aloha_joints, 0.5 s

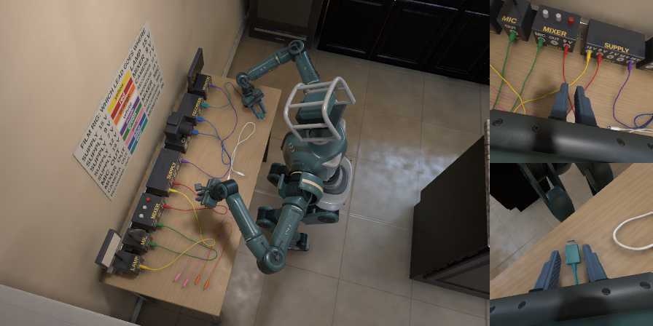R joints 96 64 -116 102 -50 89 -119, 313 -267 798, -60 37 -71, 52 85 0, 36. L joints 140 81 -120 128 -99 75 48, 441 329 985, 61 -1 -79, 0 -100 1, 12. Torso joints 267. Base. Camera 138 848 2429, 10 -44 -89, -97 -25 2
[2.446, 1.408, -2.095, 2.236, -1.731, 1.305, 0.842, 0.11, 1.680, 1.117, -2.020, 1.778, -0.877, 1.560, -2.076, 0.32, 0.267, 0.000, 0.000, 0.000]

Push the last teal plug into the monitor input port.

[2.447, 1.407, -2.094, 2.235, -1.730, 1.306, 0.842, 0.11, 1.673, 1.115, -2.018, 1.778, -0.881, 1.558, -2.075, 0.00, 0.267, 0.000, 0.000, 0.000]
